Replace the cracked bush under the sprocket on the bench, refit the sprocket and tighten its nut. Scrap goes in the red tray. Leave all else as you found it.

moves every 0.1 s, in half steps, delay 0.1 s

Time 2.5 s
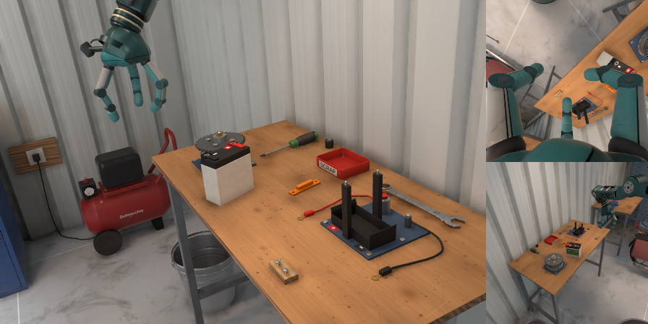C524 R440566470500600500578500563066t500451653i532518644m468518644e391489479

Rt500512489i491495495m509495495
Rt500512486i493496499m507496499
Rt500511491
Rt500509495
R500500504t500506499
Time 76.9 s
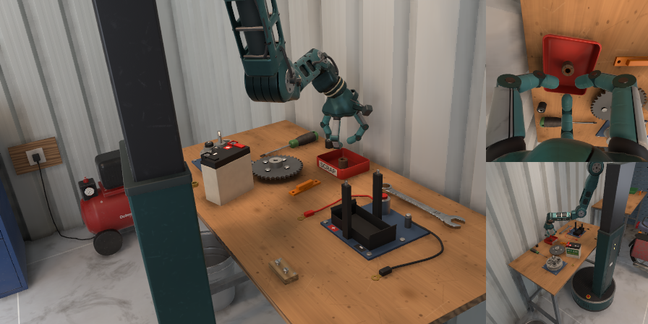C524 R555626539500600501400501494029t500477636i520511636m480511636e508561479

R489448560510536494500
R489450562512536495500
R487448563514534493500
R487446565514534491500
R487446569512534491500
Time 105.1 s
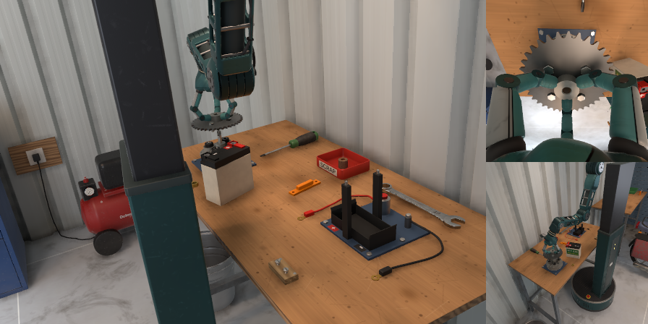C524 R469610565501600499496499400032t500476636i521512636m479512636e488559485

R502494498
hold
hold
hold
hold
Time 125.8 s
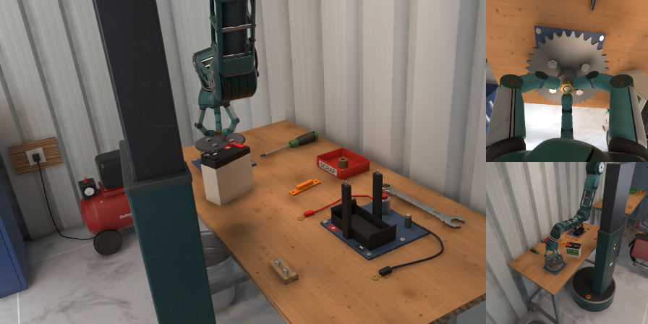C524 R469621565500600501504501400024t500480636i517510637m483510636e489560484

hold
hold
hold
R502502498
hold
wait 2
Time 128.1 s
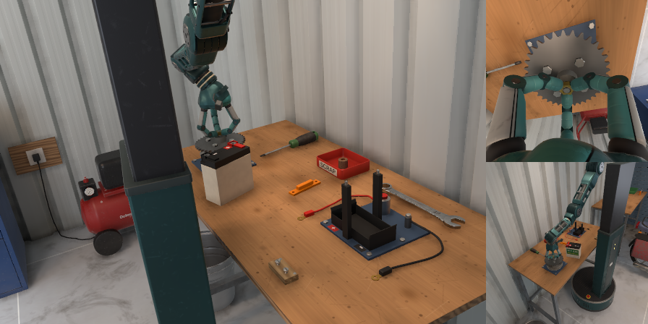C524 R469622565500600500407500538015t500484635i513508635m486508635e475539512

hold
Rt500504498i495497497m506496496
Rt500504497i494496496m507496495
R500498500500496500500t500502499i497498498m504498498
R500498500500490500500t500500499i499500500m500500499
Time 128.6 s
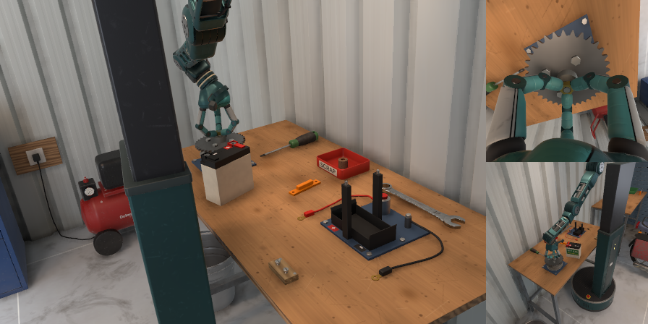C524 R469621565500600500412500547015t500484636i514508636m486508636e475535517

R500498500500466500500t500499500i501500500m499500500
R500500500500426500500t500498500i501501500m498501500
R500500498500398500500t500498500i502501499m498501500
R500500498500388500500
R500500498500388500500t500499499
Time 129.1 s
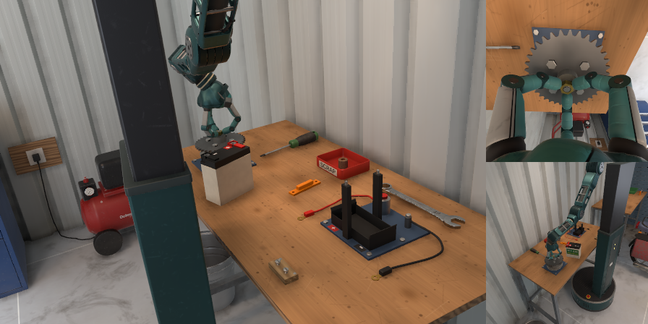C524 R469621565500600500400500492021t500481636i516509636m484509636e476545506

R500500498500388500500
R500500498500388500500
R502500500500388500500t500499501i501500501m499501501
R502500500500390500500
R502500500500394500500
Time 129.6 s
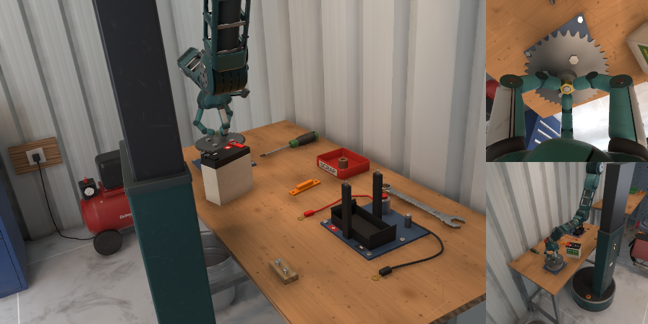C524 R469621564500600499455499411022t500480636i517510636m483510636e484557489

R502500500502412500500
R502500502502452500500
R502500500502484500500
R500500500
hold
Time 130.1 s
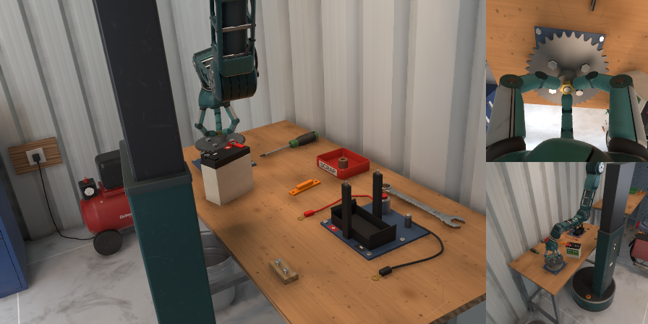C524 R470621565500600501504501400023t500480636i517510636m483510636e489560484

R500500500
Rt500502500i499499500m501499500
Rt500505500i496498500m504497500
R500502498498502500500
R500502498498506500500t500499500i499500500m501500500
R500500500500512500500t500501499i498499498m503499498
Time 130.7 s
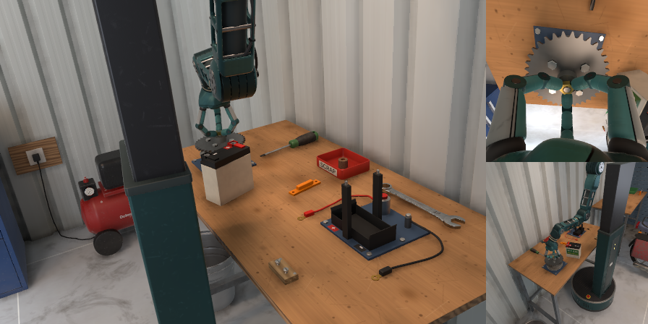C524 R470621565500600500503500400017t500483636i514508637m485508637e489560484

R500502500500542500500t500503498i495497496m505497496
R500500500500576500500t500505497i493496495m507496495
R500500500500598500500t500503498i495497497m505497497
R500500500500608500500t500504498i495497497m506497496
R500498500500612500500i494497496m507496495
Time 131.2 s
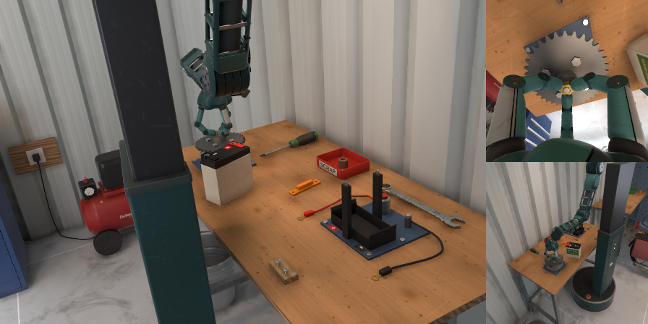C524 R470622564500600500448500415016t500483635i513508635m486508636e485558487

R500498500500614500500t500505497i493496496
R500498500500612500500
R500498500500614498500
R500498500500608498500
R500498500500600500500
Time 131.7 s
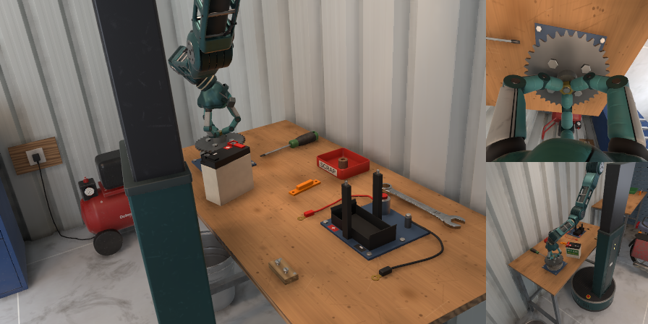C524 R469622564500600500400500500015t500484635i513508636m486508636e477547504

R502498500500584500500
R502498500500550500500
hold
hold
R502498500500494500500t500502498i496498497m504498497
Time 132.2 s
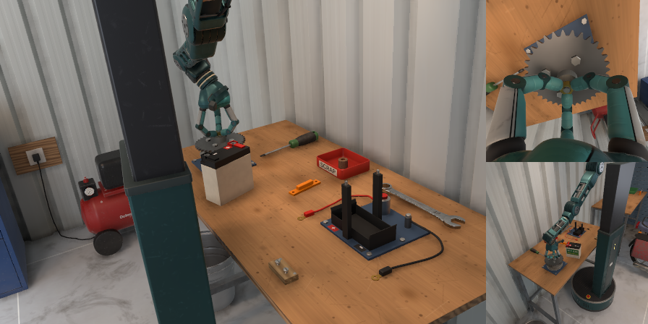C524 R469622565500600500412500547015t500484635i513508636m486508636e474535517

R502498500500482500500t500501500i498499499m502499499
R500500500500444500500t500499500i499500500m499500500
R500500500500408500500t500499500i501500500
R500500498500392500500t500498500i501501500m498501500
R500500498500388500500t500498500i502501500m498501500
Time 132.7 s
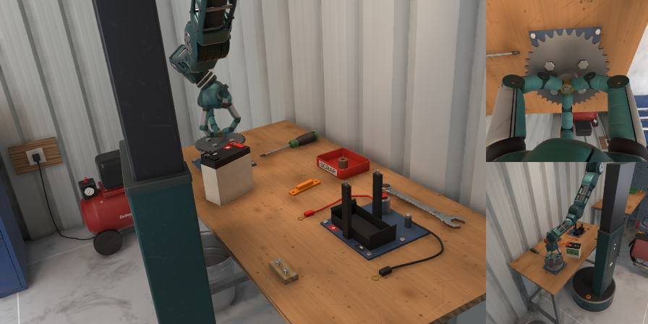C524 R469621565500600500400500502018t500482636i515509637m485508636e476543509

R502500498500388500500i501501499m498501500
R502500498500388500500t500499499
R500500498502388500500t500500499
R500500498502388500500t500499500i501501500
R502500500500392500500t500500501
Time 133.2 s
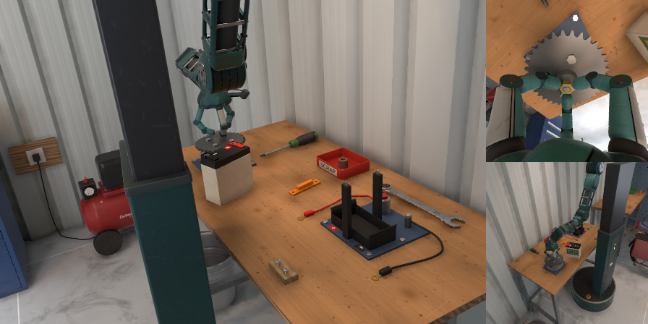C524 R469621564500600500446500416022t500480635i516509636m483510636e483557490

R502500500500398500500m499500500
R502500502502430500500
R502500502502470500500
hold
hold
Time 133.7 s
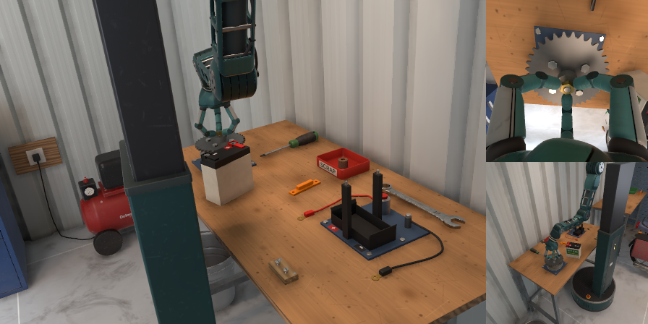C524 R470621565500600500504500400023t500480636i517510636m483510636e489560484

R500502498500502500500t500502500i499499500m501499500
Rt500505500i496498500m504498500
R500502498500506500500
R500500500500516500500t500499500i496498500m504498500
R500500498498548500500t500501498i498499498m502499498
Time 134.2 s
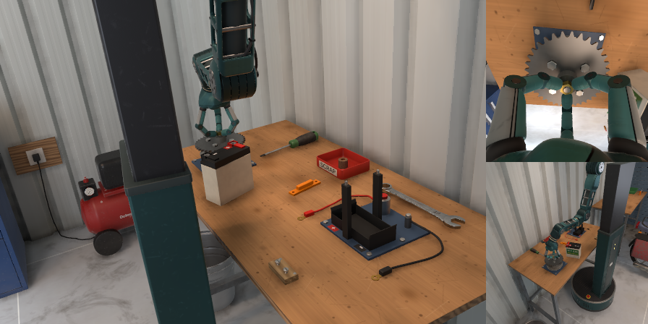C524 R470621565500600501500501400018t500483637i515509636m485509637e489560483

R500502498498582500500t500503497i496498496m504497496
R500502500500602500500t500505497i495497496m505497496
R498500502502610500500t500506497m506497496
R500498502502614498500i495497497m506496496
R500498502500614500500
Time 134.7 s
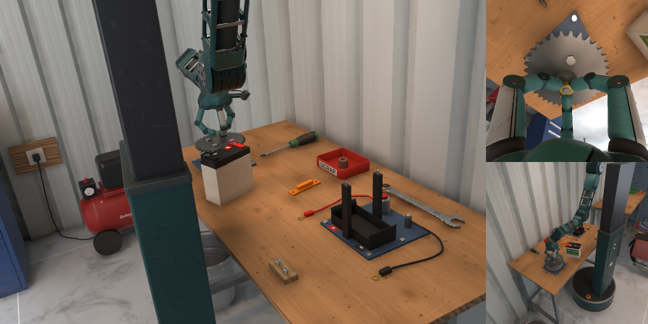C524 R470622564500600500429500430016t500483635i514508635m486508635e483557490

R500498502500612500500
R500498502500612500500m507496495
R500498502500608500500
R500498502500602500500
R500498500500578500500
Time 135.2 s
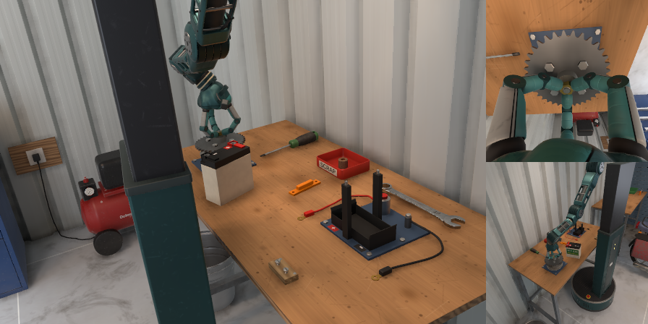C524 R469622564500600501402500522016t500484635i514508635m486508635e476543508

R502498500500540502500
hold
hold
R500498500500494500500t500503498i495497497m505497497
R500498500500482500500t500501499i498499499m502499499
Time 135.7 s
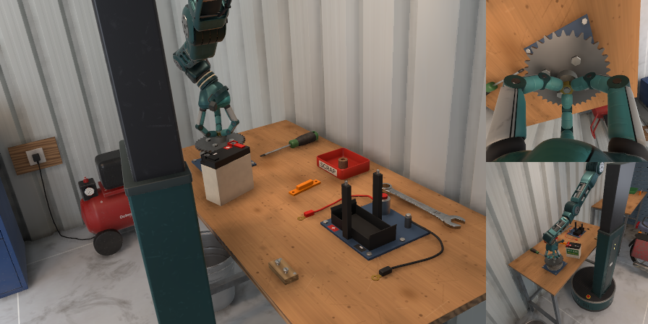C524 R470622564500600500412500547016t500484635i514508635m486508635e475535517

R500500500500446500500t500499500i501500500m499500500
R500500500500408502500t500498500i501501500
R500500498500390500500t500498500i502501500m498501500
R500500498500388500500m498501500
R500500498500388500500t500499500
